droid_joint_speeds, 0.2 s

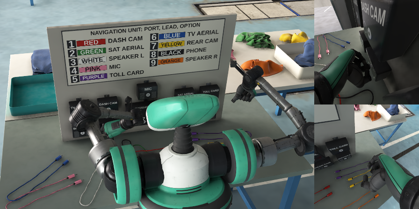R joints 121 91 -86 117 -97 91 -97, 457 -387 265, 11 40 -91, 62 -74 -25, 12, tips 17 28 106, 18 66 107, 6 43 75, -10 40 66, -21 39 60. L joints 116 20 -128 91 -113 86 -4, 611 170 61, 52 1 -85, 2 -100 -1, 6, tips 17 -32 106, 18 -61 109, 6 -45 63, -10 -43 55, -22 -41 51. Torso joints 205. Base. Camera -889 368 1272, 79 -23 -57, -25 -97 3

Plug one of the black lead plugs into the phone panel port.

[0.00, 0.00, 0.00, 0.00, 0.00, 0.00, 0.00, 0.87, 0.000, 0.000, 0.000, 0.000, 0.000, 0.000, 0.000, 0.000, 0.000, 0.000, 0.000, 0.000, 0.000, 0.000, 0.000, -0.01, -0.01, 0.00, -0.03, 0.00, -0.01, -0.02, 1.00, 0.000, 0.000, 0.000, 0.000, 0.000, 0.000, 0.000, 0.000, 0.000, 0.000, 0.000, 0.000, 0.000, 0.000, 0.000, 0.000, 0.000, 0.000, 0.00]
